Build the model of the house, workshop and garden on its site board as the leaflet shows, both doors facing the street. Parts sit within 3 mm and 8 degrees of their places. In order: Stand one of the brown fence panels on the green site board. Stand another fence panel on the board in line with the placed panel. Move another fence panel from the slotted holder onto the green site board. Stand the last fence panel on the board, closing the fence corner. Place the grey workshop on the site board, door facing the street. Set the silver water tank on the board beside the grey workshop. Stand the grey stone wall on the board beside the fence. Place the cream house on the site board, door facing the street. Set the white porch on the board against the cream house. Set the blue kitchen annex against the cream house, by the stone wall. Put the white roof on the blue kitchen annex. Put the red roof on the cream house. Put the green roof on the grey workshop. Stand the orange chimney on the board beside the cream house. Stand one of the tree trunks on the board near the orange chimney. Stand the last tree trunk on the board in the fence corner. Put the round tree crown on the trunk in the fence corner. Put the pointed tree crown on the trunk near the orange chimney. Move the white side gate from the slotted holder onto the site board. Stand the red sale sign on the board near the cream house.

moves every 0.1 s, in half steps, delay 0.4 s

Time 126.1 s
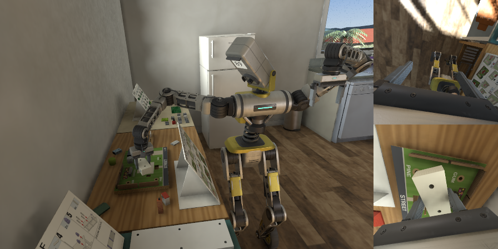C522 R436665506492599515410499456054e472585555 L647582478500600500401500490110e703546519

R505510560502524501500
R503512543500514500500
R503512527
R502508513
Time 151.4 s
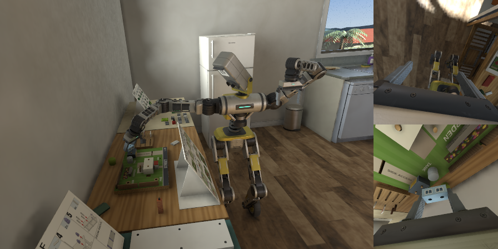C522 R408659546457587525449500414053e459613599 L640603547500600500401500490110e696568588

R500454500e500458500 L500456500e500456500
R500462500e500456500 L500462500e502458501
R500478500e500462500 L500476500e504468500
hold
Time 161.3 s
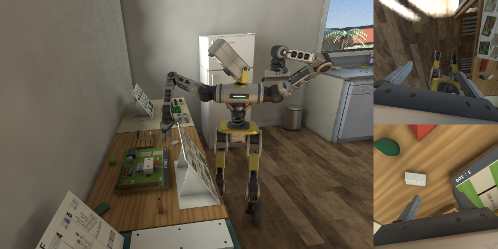C522 R463676605494600501465499406079e475582662 L614586533500600500403500524110e681551553

hold
R502504500
R500500500
hold
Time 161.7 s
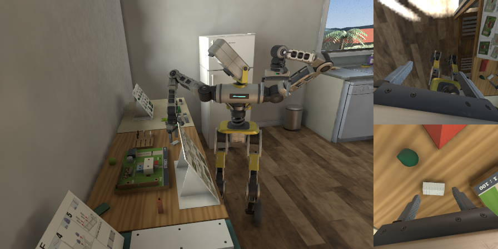C522 R472683612499600500461499408079e479579666 L614586533500600500403500524110e681551553

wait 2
R500502500500512500500
R502504500500522500500
R502504500500526500500e503508509
R502504502500526500500
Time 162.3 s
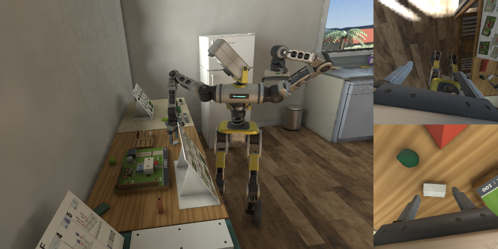C522 R472684612499600500461500408079e478580665 L614586533500600500403500524110e681551553

R502504502500526500500
R500506500500524500500
R500512500500516498500
R502520500
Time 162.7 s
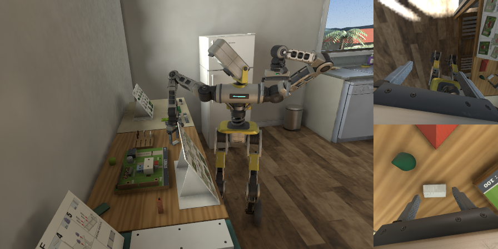C522 R472684612499600500449500414079e478581665 L614586533500600500403500524110e681551553

R502522500
R500516500
R498510500
hold
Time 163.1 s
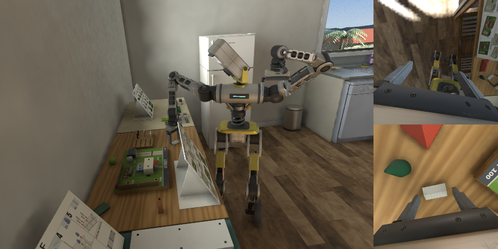C522 R472686612500600500436500423079e478582665 L614586533500600500403500524110e681551553

R500502500
R500502500500500502460
R500502500500500500460
R502500500500500500460
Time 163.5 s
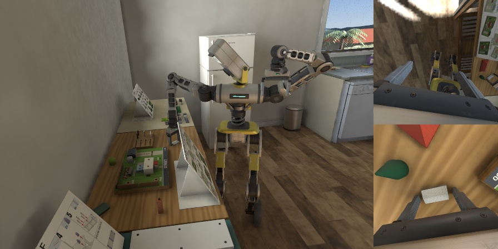C522 R472689612500600500435500424079e476584664 L614586533500600500403500524110e681551553

R500500500500500500490
R500500500500500500490
R500500500500500500490
hold
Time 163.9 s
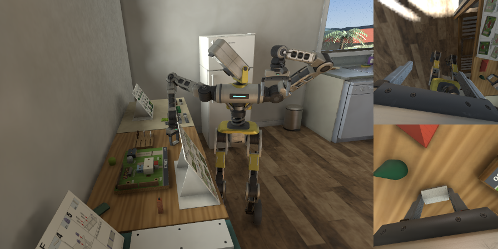C522 R472690612500600500435500424058e476584663 L614586533500600500403500524110e681551553

hold
hold
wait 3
R500500502
hold
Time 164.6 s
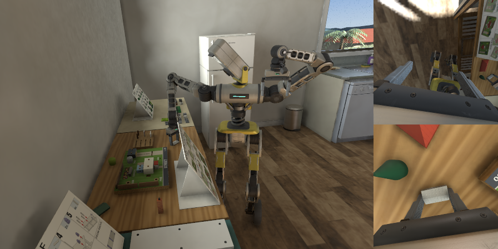C522 R472690612500600500435500424057e476584663 L614586533500600500403500524110e681551553

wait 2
R500482500
R497462493500498500500e519488518
R488446476500492500500e516492515
R474438453500486500500
R464446429500482500500
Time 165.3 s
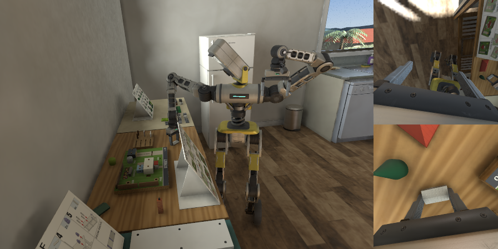C522 R472690613500600500435500424057e476584664 L614586533500600500403500524110e681551553

R455460413500476500500
R450470406500474500500
R450478404500474500500
R449484401500474500500
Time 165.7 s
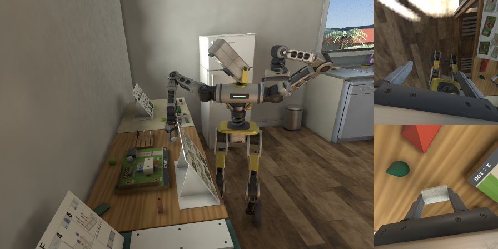C522 R470679607500600500440500420057e478582666 L614586533500600500403500524110e681551553

R449488401500474502500
R449490401498474502500
R448492403500474502500
R448494403500474500500
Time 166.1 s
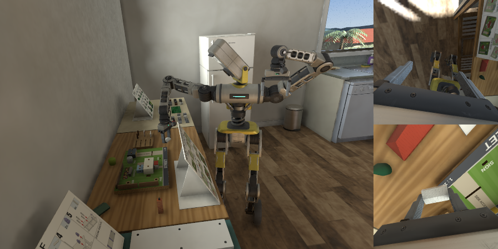C522 R459672588500600500455500410057e467588653 L614586533500600500403500524110e681551553

R448498403500474500500
R448500403500474502500
R448502403499474504500e496532398
R448504403500476502500e505520393
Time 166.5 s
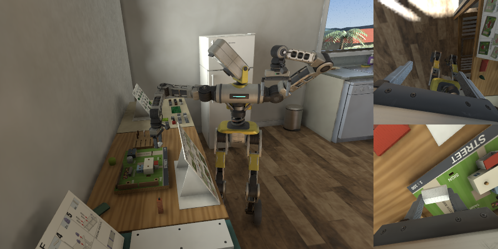C522 R448670566500600500474500403057e458597636 L614586533500600500403500524110e681551553

R448506405498476502500e514520389
R454508417498480502500
R463514432499486504500
R474516455
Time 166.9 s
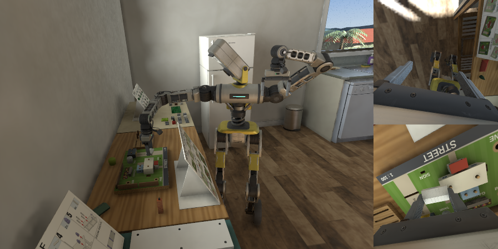C522 R437670545500600501493501400057e456606614 L614586533500600500403500524110e681551553

R484516475500498502500
R489510492
hold
R498500500500500502500
